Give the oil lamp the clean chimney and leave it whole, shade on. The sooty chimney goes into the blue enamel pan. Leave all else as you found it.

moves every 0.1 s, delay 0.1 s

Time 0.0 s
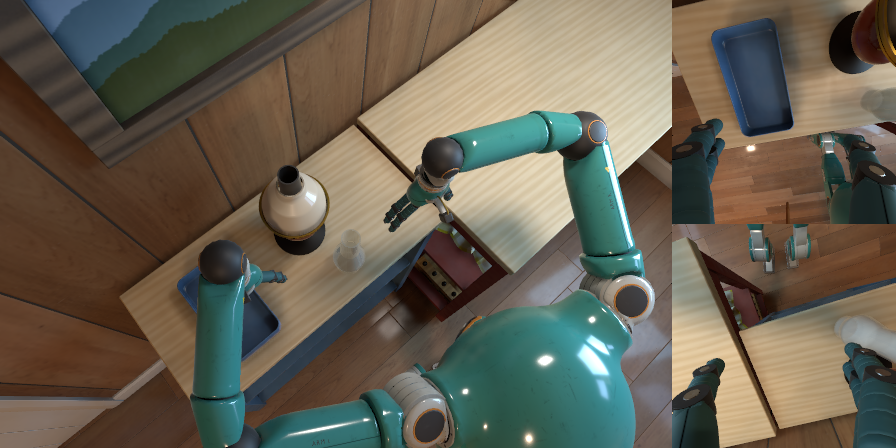C569 R545740349501600500411501455126t500425646i512574647m488574647e617695369 L455737299500600500589500546126t500575645i512426647m488426647e460703229

hold
B496500506
B484500520
B470499537
B458498552
B452497560
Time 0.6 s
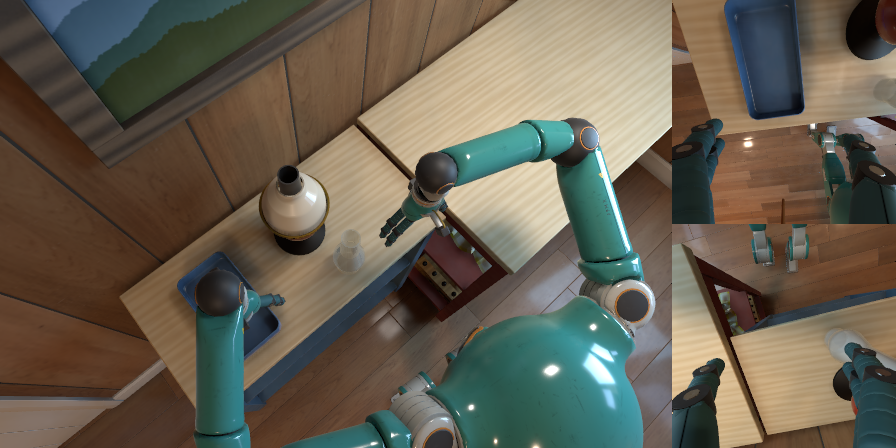C569 R542740338501600500414501448126t500425646i512574647m488574647e613695364 L456737281501600499585500552126t500575645i512426647m488426647e464703216

B452497561
B458498553
B470499539
B484500521
hold
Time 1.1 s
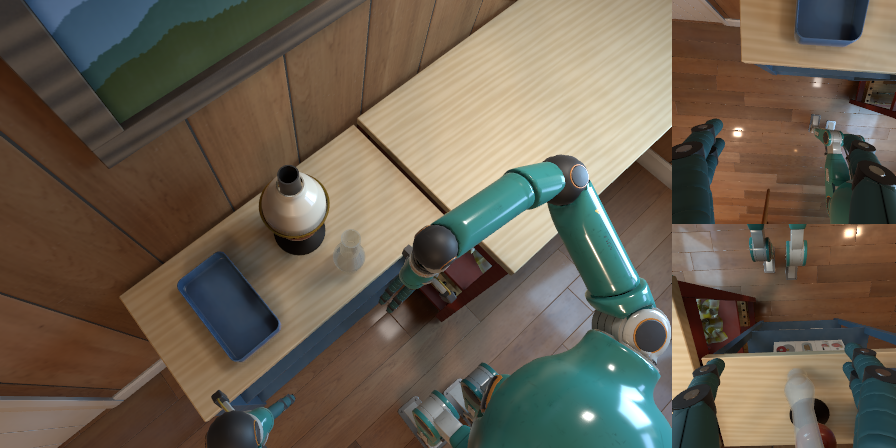C569 R539739306500600501426501433126t500425646i512574647m488574647e603695346 L465736234500600501574500567126t500575645i512426647m488426647e486703171

hold
hold
hold
hold
hold
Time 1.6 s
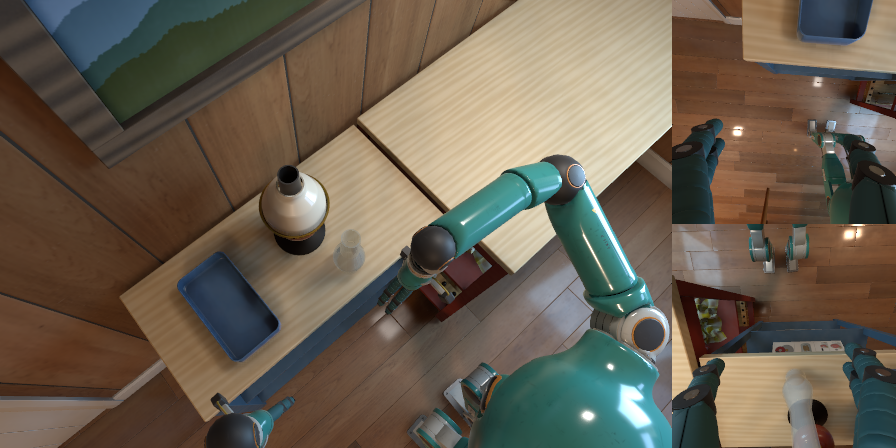C569 R539740307501600500426501433126t500425646i512574647m488574647e602695345 L464737235500600500574500567126t500575645i512426647m488426647e487703169

hold
R494495505502499503500t500505500i500495500m500495500
R487490510504497506500t500512500i500488500m500488500
R480485516506495509500
R475481520508494511500t500510499i500490499m500490499
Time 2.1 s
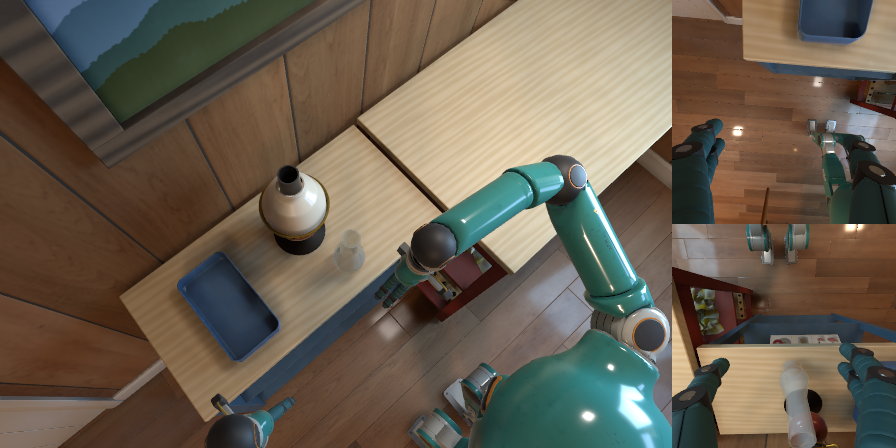C569 R535737310495600504428499431115t500433646i512565647m488565647e602694345 L465737235500600500574500567126t500575645i512426647m488426647e488703169

R473479523509493513500t500507500i500489500m500489500
R472479523510493514500t500506500i500489500m500489500e502492497
R471478524510493514500t500506500i500495500m500495500e505492498
R471477524510493514500t500506500i500496500m500496500
R472479524510493514500t500499500
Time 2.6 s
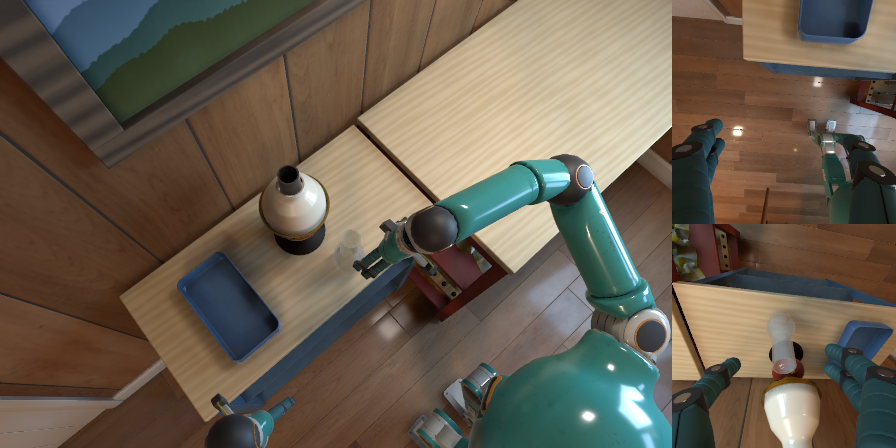C569 R519725322470594518438495422091t500444646i512552647m488552647e603691343 L465737235500600500574500567126t500575645i512426647m488426647e488703169

R471478524510493514500t500508501i500489500m500489500
R471478524509493514500t500503500i500499500m500499500
R471479524509493514500t500507500i500496500m500496500
R472479525510493514500t500500499i500504500m500504500e502501502
R472479524510493514500e501502502
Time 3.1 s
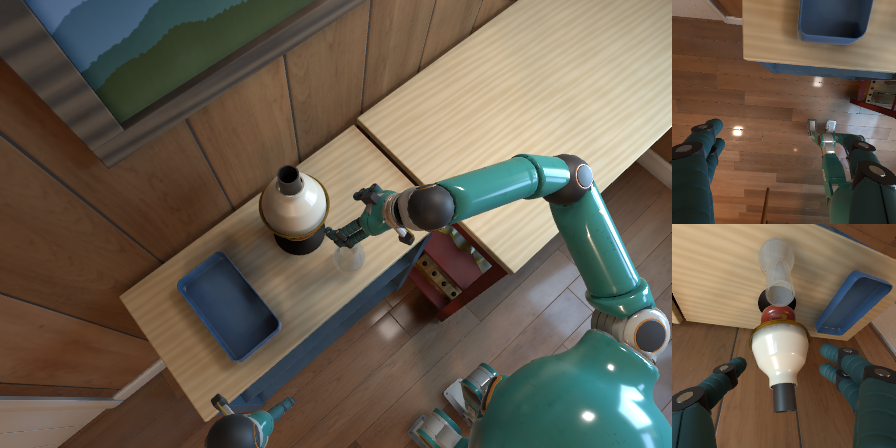C569 R503713336445579528450496413080t500450646i512547647m488547647e603691343 L464737235500600500574500567126t500575645i512426647m488426647e488703169

R473480523509494514500e500504502
R475483521508494512500
R481486516507495509500
R487489511505497507500
R493495506
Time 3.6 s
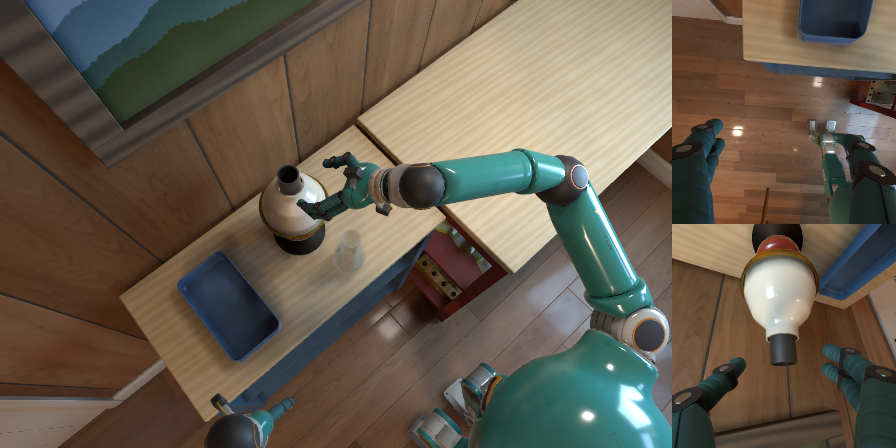C569 R490704347427561531461500408083t500449645i512550647m488550647e602693344 L464737235500600500574500567126t500575645i512426647m488426647e488703169

hold
R500500500500500501500
hold
hold
R494510502t500506500i500496500m500496500
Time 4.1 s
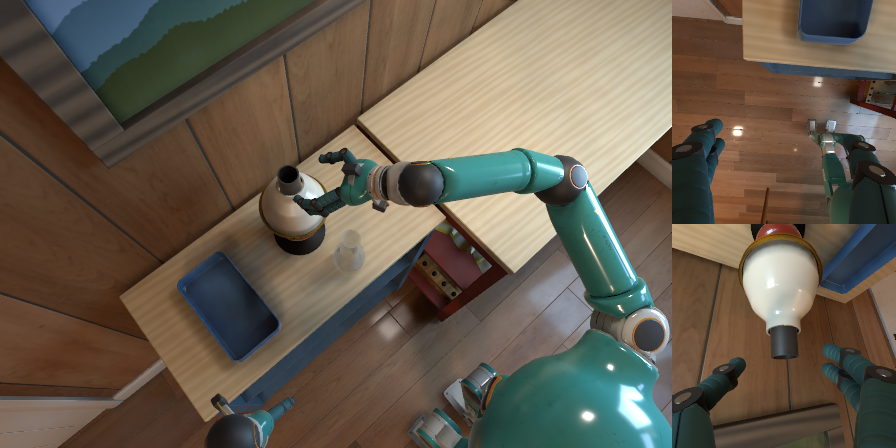C569 R489703348425559532461500408083t500449645i512550647m488550647e602694344 L464737235500600500574500567126t500575645i512426647m488426647e488703169

R488519505
R484526507i500496500m500496500
R484526507i500495500m500495500
R485524506500499500500
R487519506t500501500i500496500m500496500
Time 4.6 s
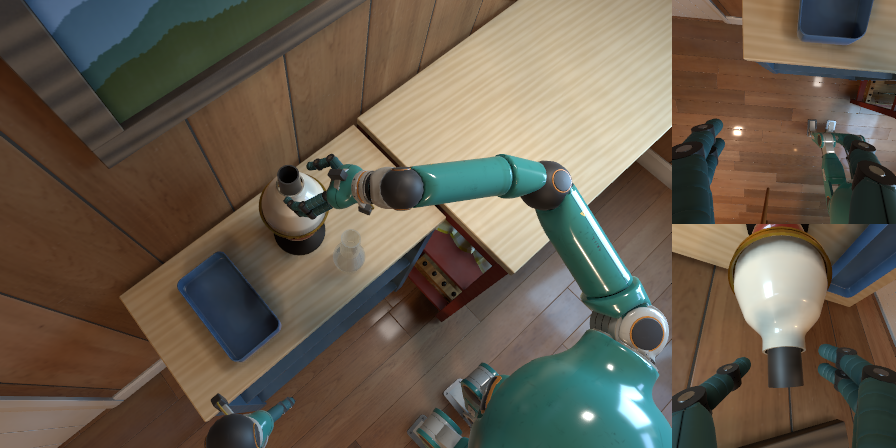C569 R482714350426559531461500408073t500455645i512545647m488545647e598699344 L464737235500600500574500567126t500575645i512426647m488426647e488703169

R488514505500500500500t500502500
R490511504t500501500i500498500m500498500
R494507502t500505500i500495500m500495500
Rt500502500i500499500m500499500
Rt500501500i500501500m500501500
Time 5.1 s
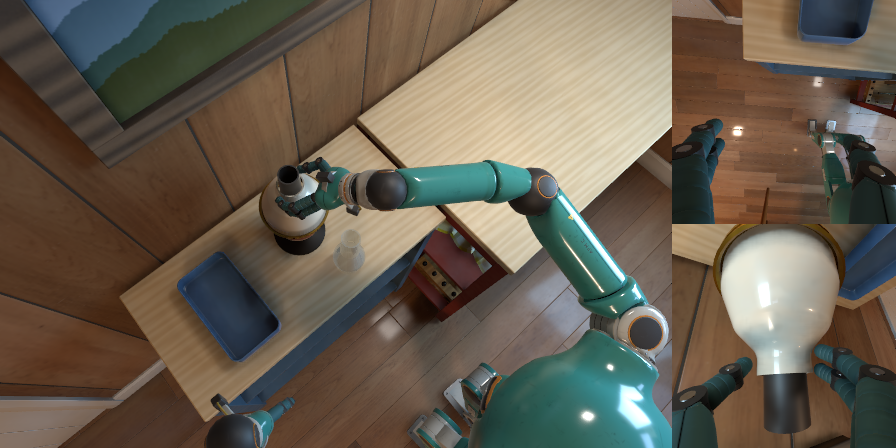C569 R477720353425559531461500408065t500458645i512540647m488540647e594704343 L464737235500600500574500567126t500575645i512426647m488426647e488703169

Rt500504500i500496500m500496500
Rt500505500
hold
Rt500505500i500500499m500495500
Rt500501500m500495500
Ri500499500m500499500
Rt500505499i500495500m500496499
Rt500510498i500492499m500493498
Rt500512498i500491499m500491498
hold
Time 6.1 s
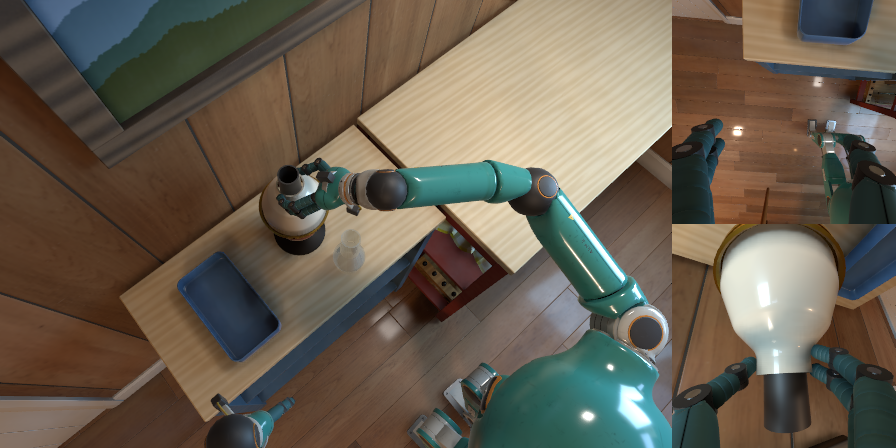C569 R477720353425559531461500408055t500463645i512536646m488535647e594704343 L464737235500600500574500567126t500575645i512426647m488426647e488703169

Rt500512498i500491499m500491499
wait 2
R499489500e499493496 L501496510503502501500t500492500i500509500m500509500
R499478500e498486492 L503492521506504502500t500488500i500512500m500512500
R500469500 L504487533509506504500t500489500i500511500m500511500e496495512
R501467500 L505484541512508504500t500491499i500511499m500511499e495495515
R501461500 L506483545513509505500t500493500i500511500m500511500
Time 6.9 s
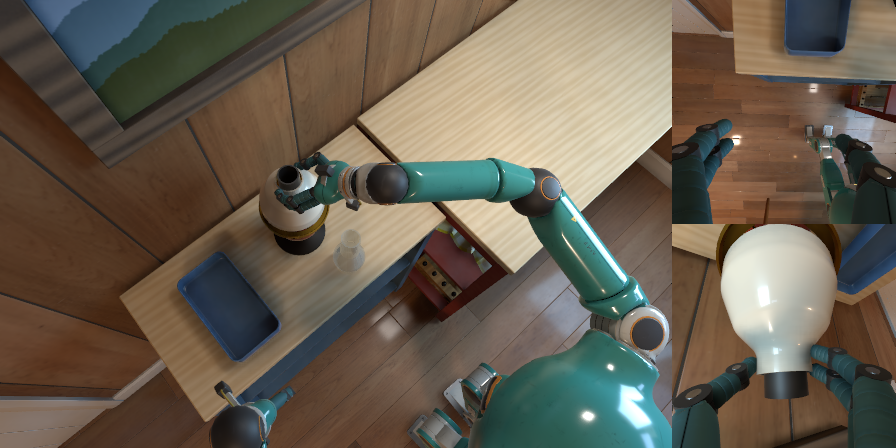C569 R477712353426559531461500408054t500464645i512535646m488535647e593700340 L465733243497600508577497563110t500564646i512437647m488437647e487701172

R501457499 L506481547514510505500t500494500i500511500m500511500
R504454497 L506481548514510505500t500494500i500512500m500512500
R509451497 L505481548515510505500t500493500i500510500m500510500
R515451498 L505482548515510506500t500493500i500505500m500505500
R521455500500501500500 L506482548514509506500t500492500i500503500m500503500
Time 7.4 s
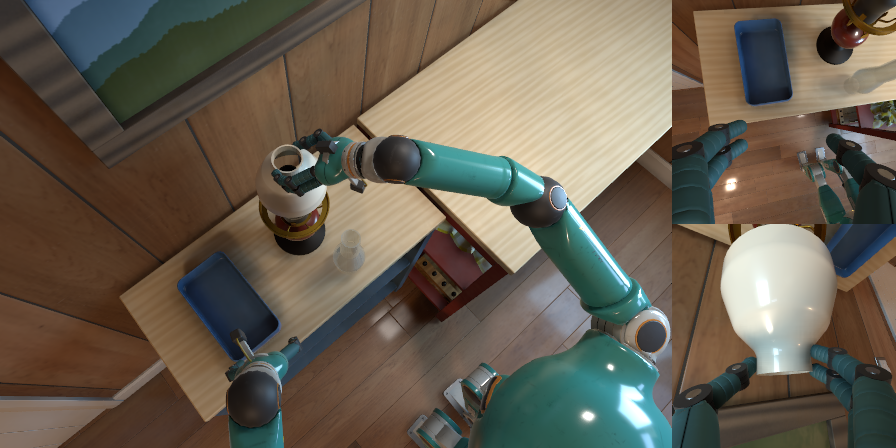C569 R479689352425559531462500408054t500464645i512535646m488535647e590690331 L468723270492594533588491547084t500554646i512454647m488454647e484697182

R529467505500507500500 L506482548514509505500t500497500i500501500m500501500
R535480511501513500500e525484511 L506482547514510505500t500496500i500508500m500508500
R541492516501516500500e532488519 L505482548515510505500t500499500i500501500m500501500
R545498518500516500500e535492521 L505482548515509505500t500496500
R547502519500517500500e534495520 L505483548514509505500t500490499i500505499m500505499e500496523
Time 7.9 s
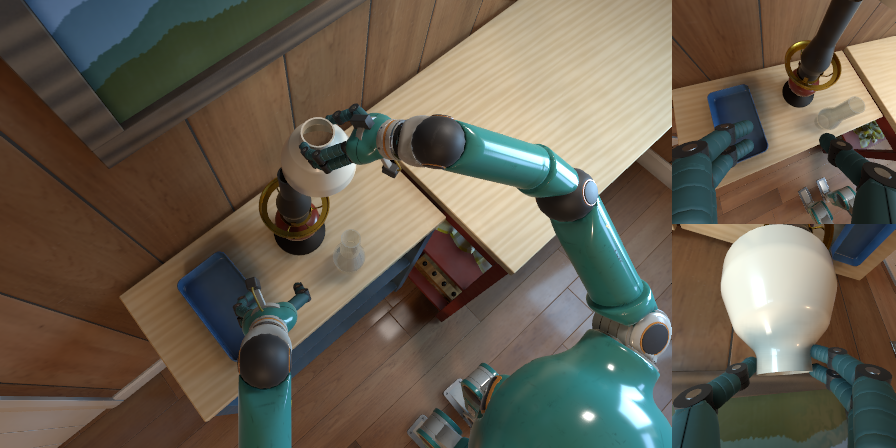C569 R493674355430559541450501413054t500464645i512535646m488535647e599680332 L470714294492583555595490529072t500548646i512459647m488459647e483694194

R546501519500517500500e531495515 L505482548514510505500t500497500i500499500m500499500
R543501517500515500500e528496512 L505481548515510505500
R539502516499514500500e524498510 L505483547515509505500
R530501513500511500500e518497506 L504483545514508505500i500498500m500498500
R521501509500508499500 L504485541512508505500
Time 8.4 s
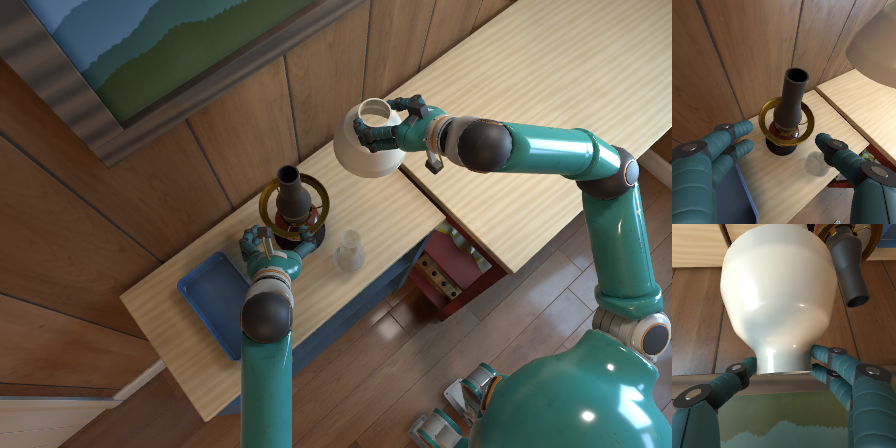C569 R519675366446558561425500434054t500464645i512535646m488535647e616679341 L473703323498563578600494508068t500543646i512458647m488458647e483693208

R511500504 L503489532510506504500
R504499501 L502492521507504502500
L500496510504502501500
hold
L500500500
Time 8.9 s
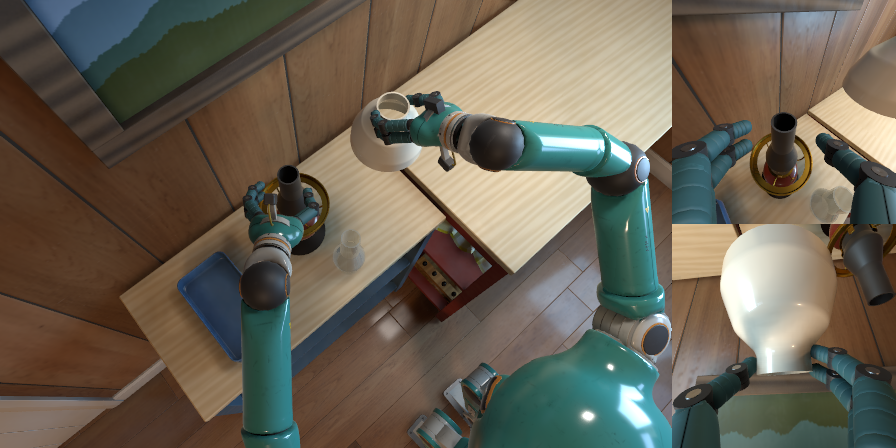C569 R525676369451559564421500439054t500464645i512535646m488535647e619678342 L475698338502551586600500498069t500544646i512457647m488457647e483695219

hold
L500502501t500496500i500504500m500504500
L501509506t500495500i500505500m500505500
L501517512i500505500m500505500
L501524517i500502500m500502500
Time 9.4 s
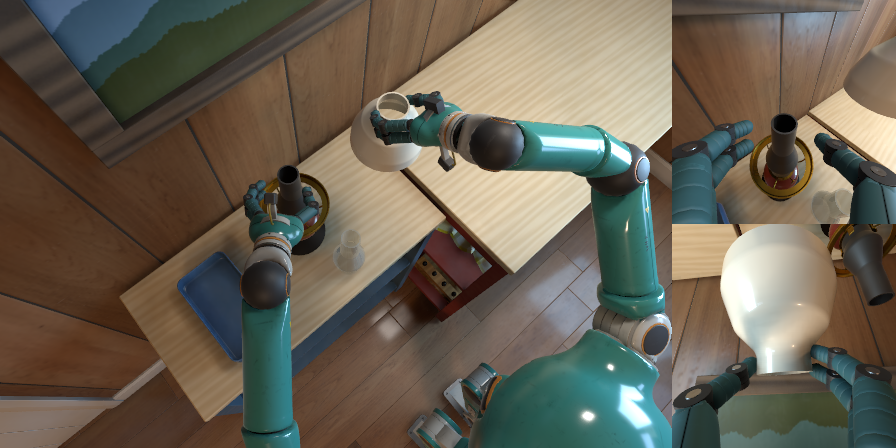C569 R525675369451559564421500439054t500464645i512535646m488535647e619678342 L475699339502550587600500497064t500541646i512460647m488460647e483696220

L501525519t500494499i500504500m500504500
L501523517t500499500i500501500m500501500
L501518515t500496500i500504500m500504500
L500514513500500500500t500499500i500502500m500502500
L501510512t500496500i500503500m500503500
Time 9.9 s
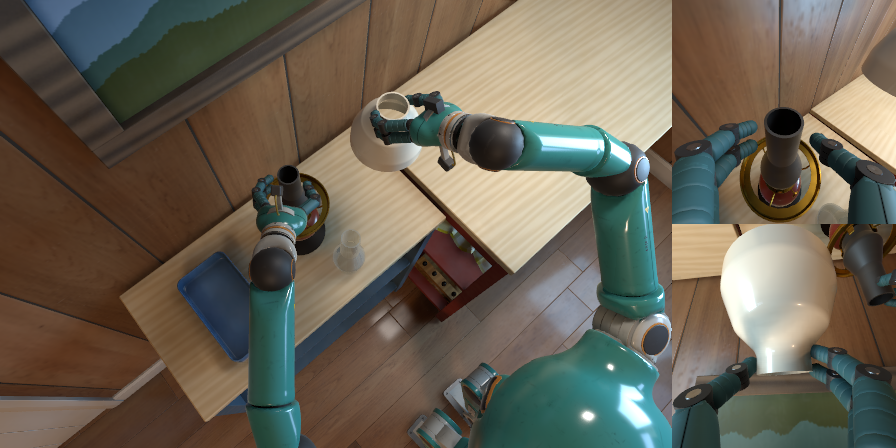C569 R525676369451559564421500439054t500464645i512535646m488535647e619678342 L475711348502550587600500497056t500537646i512463647m488463647e483700226

L500506507t500501500i500501500m500501500
Lt500501500
hold
Lt500495500i500504500m500504500
Lt500495500i500505500m500505500
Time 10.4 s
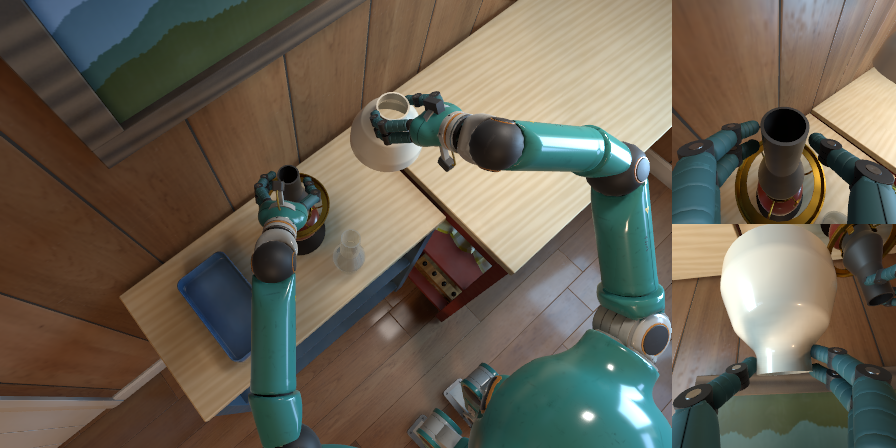C569 R525675369451559564421500439054t500464645i512535646m488535647e619678342 L475714352502550587600500497053t500536645i512465647m488465647e483702229

Lt500495500i500505500m500505500
Lt500495500i500505500m500505500
Lt500495500i500505500m500505500
Lt500498500i500505500m500501500
Lt500498499i500502499m500502499
Lt500493498i500504499m500505499
Lt500489497i500506498m500508498
Li500507498
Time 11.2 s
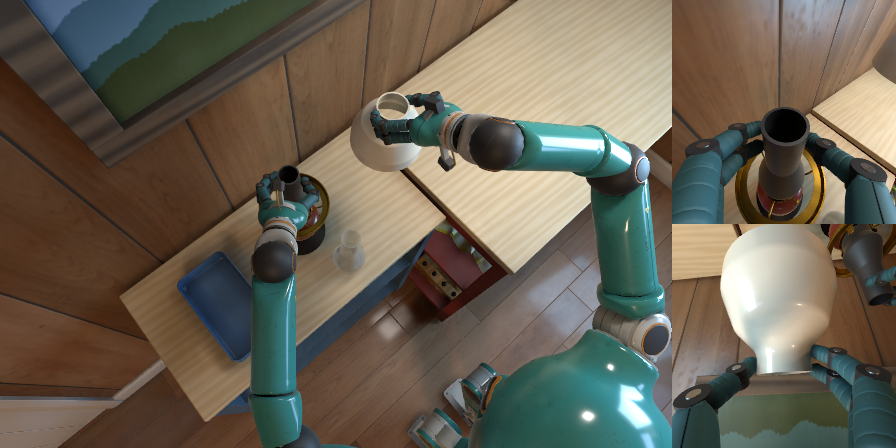C569 R525676369451559564421500439054t500464645i512535646m488535647e619678342 L475714352502550587600500497041t500529645i512472647m488471647e483702229

Li500508498m500508498
hold
hold
L501488500t500490498e504491501
L501477499e506487503
L499466497
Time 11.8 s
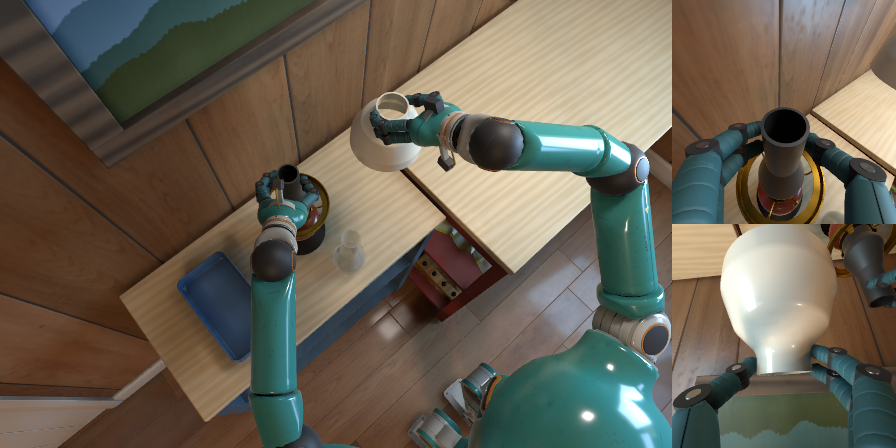C569 R525676369451559564421500439054t500464645i512535646m488535647e619678342 L475711352503550587600500497040t500529645i512472646m488472646e484700229

L496466494500499500500
L488471484500495500500
L480481473500490500500
L473490464500487500500
L470496461500487500500
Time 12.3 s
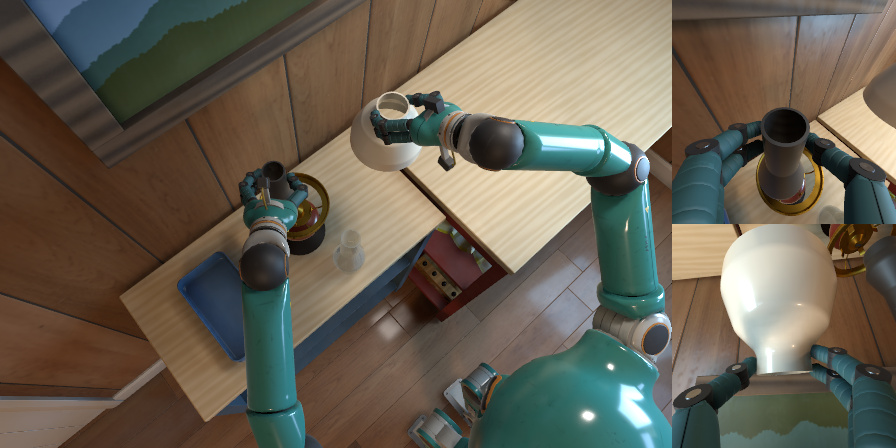C569 R525676369451559564421500439054t500464645i512535646m488535647e619678342 L469697343494550586600500507040t500529646i512472646m488472646e485694226

L469503460500486500500
L470506461500486500500
L471512462500487500500e497501465
L472518463500488500500e497505466
L474525466500493500500e496511468
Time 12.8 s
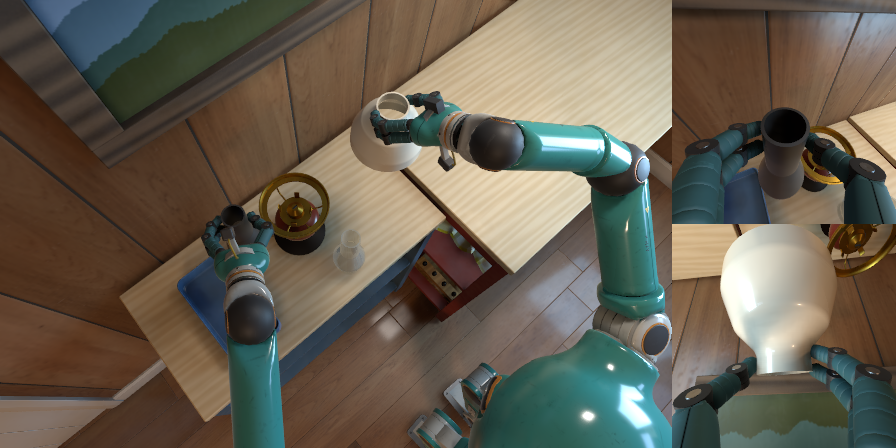C569 R525675369451559564421500439054t500464645i512535646m488535647e619678342 L452701322472550582595500532040t500529646i512472646m488472646e482694206

L475532470e496514471
L478537473
L481539476
L483540478
L485536481
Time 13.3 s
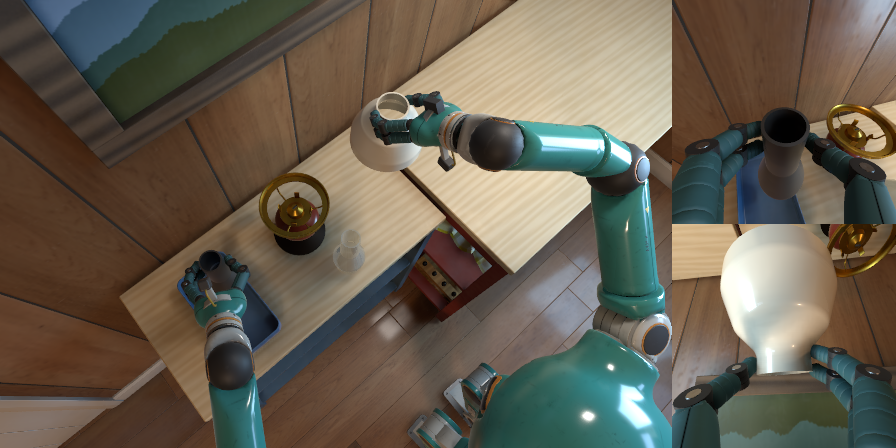C569 R525676369451559564421500439054t500464645i512535646m488535647e619678342 L440719307469550581593500536040t500529646i512472646m488472646e481701191

L488528485
L492520489
L497510495
L499503498
hold
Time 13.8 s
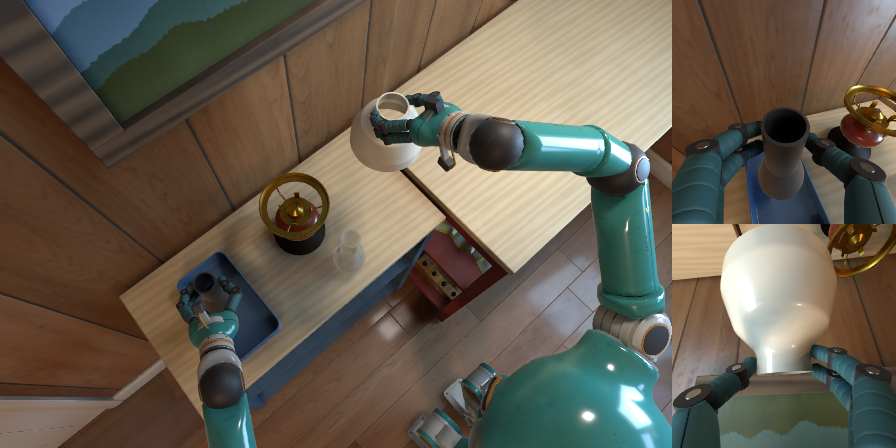C569 R525676369451559564421500439054t500464645i512535646m488535647e619678342 L435731301469550581594500535040t500529646i512472646m488472646e480706184

hold
L500508500499500499500
L501517500498500499500
L501522500
L500522500
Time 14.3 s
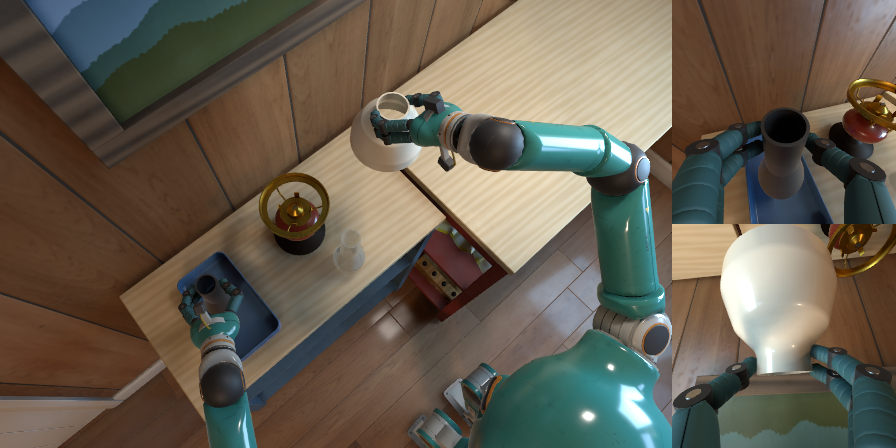C569 R525676369451559564421500439054t500464645i512535646m488535647e619678342 L435735301470551580593500536040t500529646i512472646m488472646e480706185

L500521499
L501518499
L501514500e500500501
L500511500e500499502
L500505500
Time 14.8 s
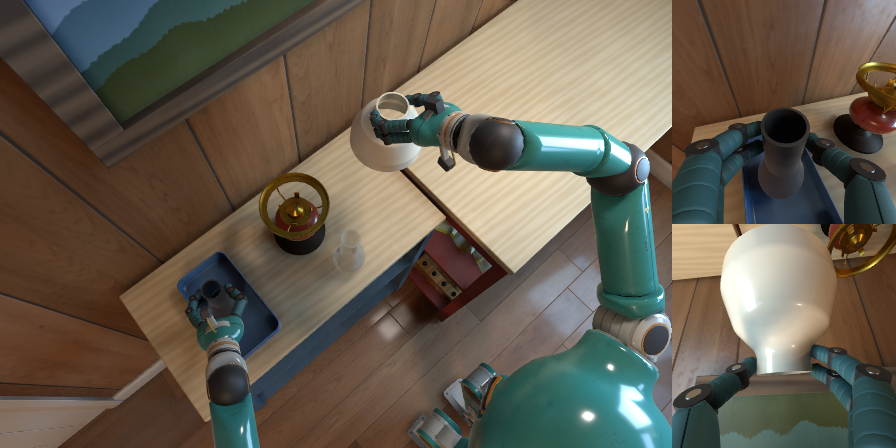C569 R525676369451559564421500439054t500464645i512535646m488535647e619678342 L435746301470552580593500536040t500529646i512472646m488472646e480708185

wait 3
L500501500t500495499i500504500m500504500
Lt500501500i500501500m500501500
Lt500502500i500498500m500498500
Lt500503500i500497500m500497500
Lt500503500i500496500m500496500
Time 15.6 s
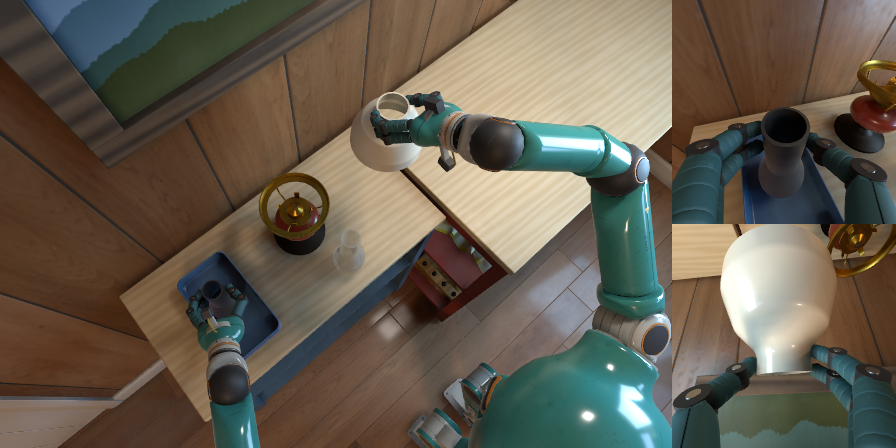C569 R525675369451559564421500439054t500464645i512535646m488535647e619678342 L435747301470551580593500536043t500531646i512471647m488470647e480708185

Lm500498500
hold
hold
L502494496t500508500i500492500m500492500
L504486489t500511500i500489500m500489500
L509475482
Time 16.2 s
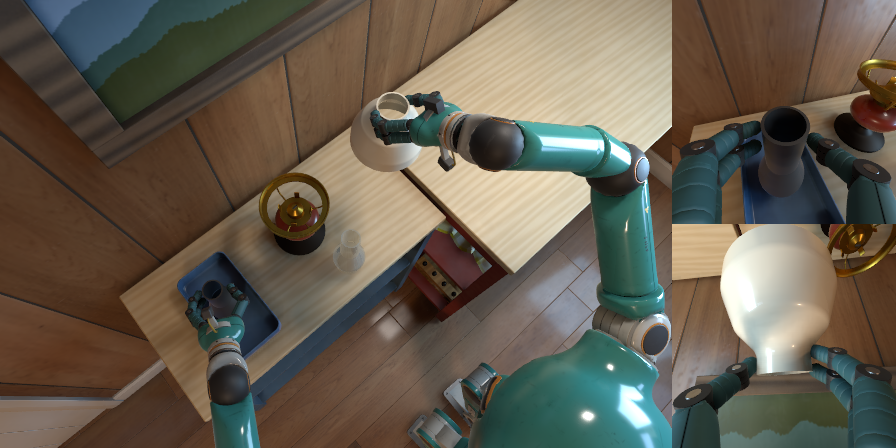C569 R525676369451559564421500439054t500464645i512535646m488535647e619678342 L436746300470552580593500536051t500535646i512467647m488467647e480708184

L515468478
L525470484500501500500
L538481498500504500500
L547491511500506500500
L550497517500506500500
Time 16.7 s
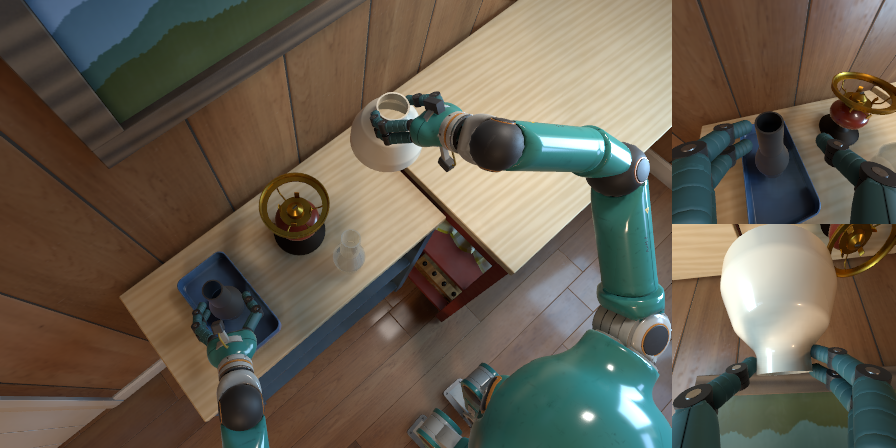C569 R525675369451559564421500439054t500464645i512535646m488535647e619678342 L447733293471551581594500533069t500544646i512457647m488457647e484707174

L550499519501506500500
L550500519501506500500e497494512
L550500519500506500500e497491516
L550500519500506500500
L550501519500506499500
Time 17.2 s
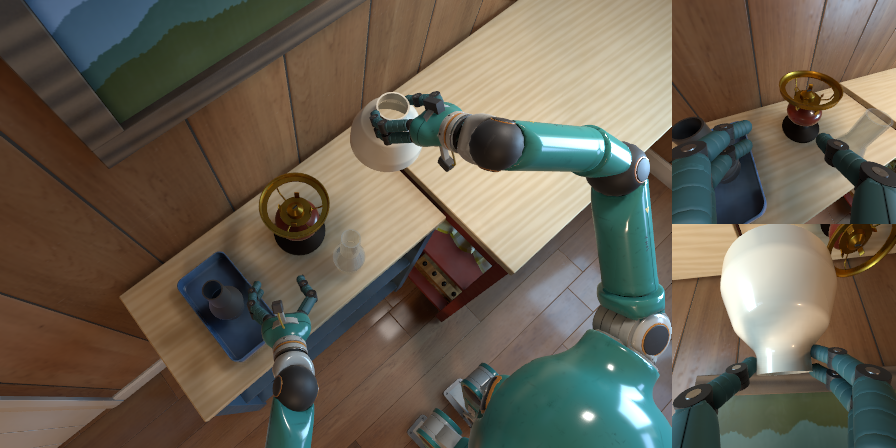C569 R525675369451559564421500439054t500464645i512535646m488535647e619678342 L474732303480551584597500523070t500544646i512457647m488457647e483704180

L549500519500505499500
L548500518500505500500
L546500517501505500500e498492528
L539500515501505500500
L529499511500504500500
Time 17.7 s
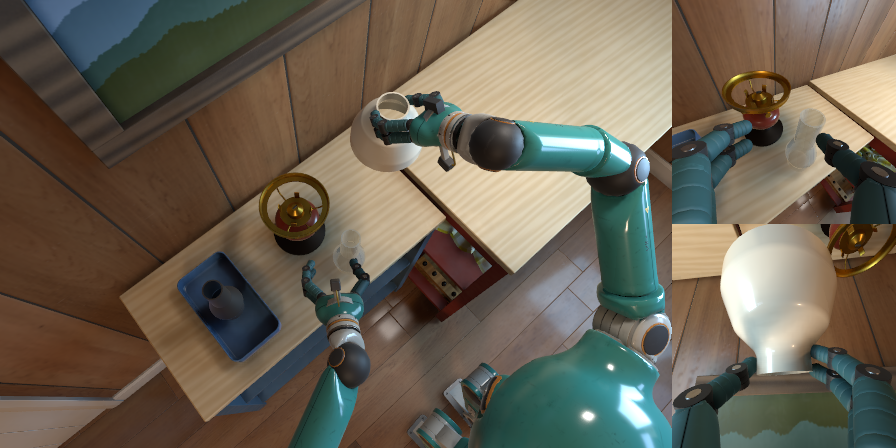C569 R525676369451559564421500439054t500464645i512535646m488535647e619678342 L500732313488550586599499514070t500544646i512457647m488457647e480700194

L517499506
L507500502500501500500
hold
hold
L500500500
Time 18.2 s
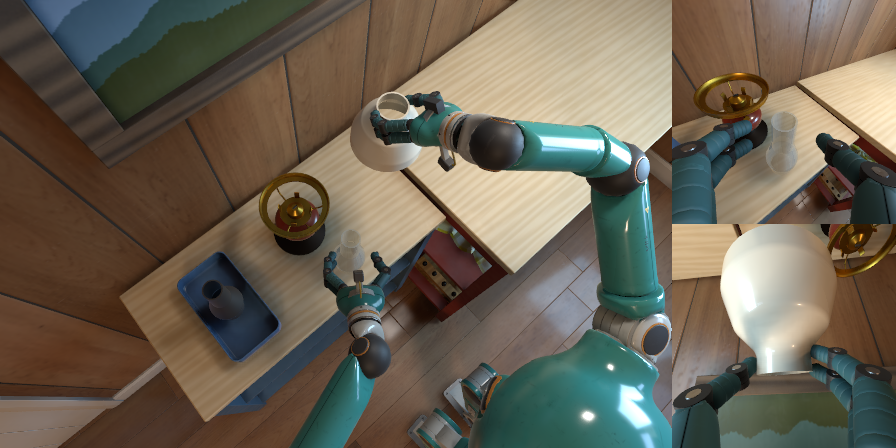C569 R525675369451559564421500439054t500464645i512535646m488535647e619678342 L509732316492550586600500510070t500544646i512457647m488457647e480699200

L500505504t500495500i500505500m500505500
L500513510
L499520515t500495500i500505500m500505500
L498524519i500502500m500502500
L499524519501500501500t500494499i500505499m500505499
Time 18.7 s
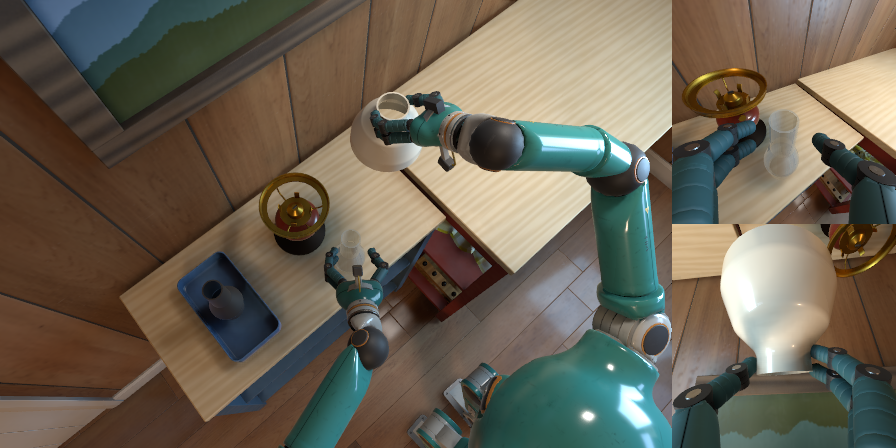C569 R525675369451559564421500439054t500464645i512535646m488535647e619678342 L509737320492550586600500510061t500540646i512461647m488461647e479701204

L499520517t500499500i500501500m500501500e498508518
L499514514t500495500i500504500m500504500
L499510513t500500501i500500501m500500501
L499508509t500496500i500503500m500503500
L500504504t500501500i500501500m500501500
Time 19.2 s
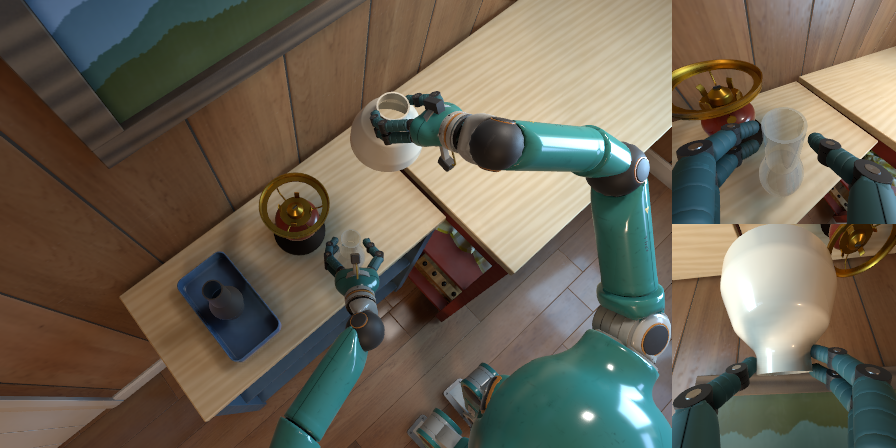C569 R525675369451559564421500439054t500464645i512535646m488535647e619678342 L508747329491550586600500510053t500535646i512465647m488465647e478706214

hold
hold
L500500500t500495500i500505500m500505500
Lt500495500
Lt500495500i500505500m500505500
Lt500495500i500505500m500505500
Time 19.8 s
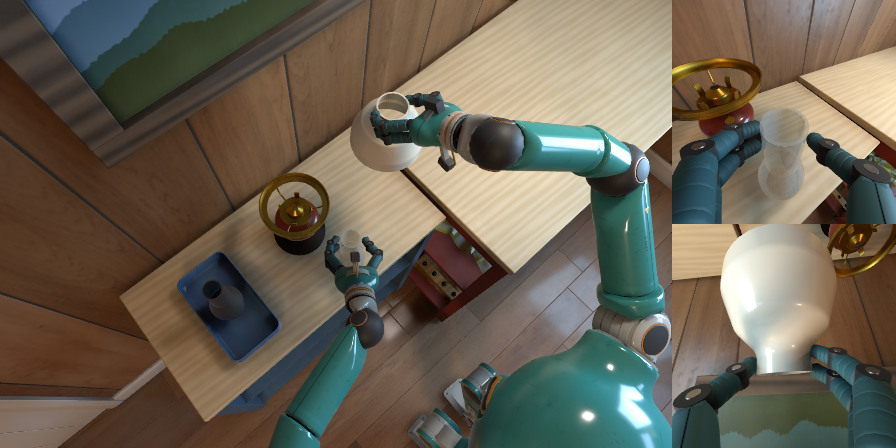C569 R525676369451559564421500439054t500464645i512535646m488535647e619678342 L508748330491550586600500510046t500532646i512469647m488469647e478706215

Lt500495500i500505500m500501500
Lt500499500i500505500
Lt500496499i500502499m500503499
Lt500493498i500505499m500507499
Lt500489497i500507498m500509498
hold
Lt500489497i500508498m500509498
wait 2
L500488500
L499474500
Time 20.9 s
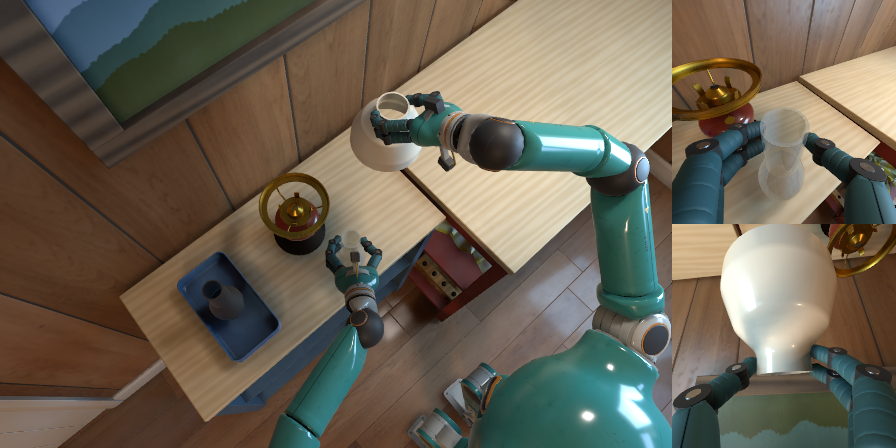C569 R525676369451559564421500439054t500464645i512535646m488535647e619678342 L508748330491550586600500510040t500529645i512472646m488471647e478706215

L498460501
L498451501e509474494
L498446501e510473494
L498445501e510477496
L497446502e509481498
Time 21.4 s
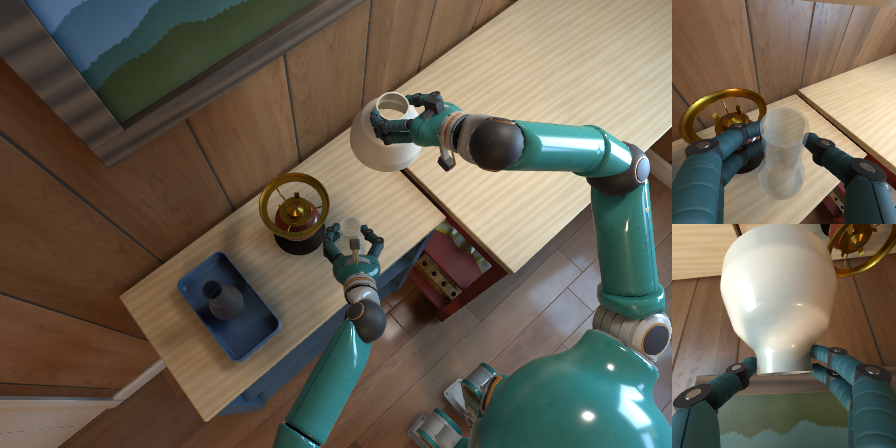C569 R525675369451559564421500439054t500464645i512535646m488535647e619678342 L507727331491550586600500510040t500529645i512472646m488471647e482696212

L497445502e510481501
L496445503
L492448506
L478462514500502500500
L465477523500505500500
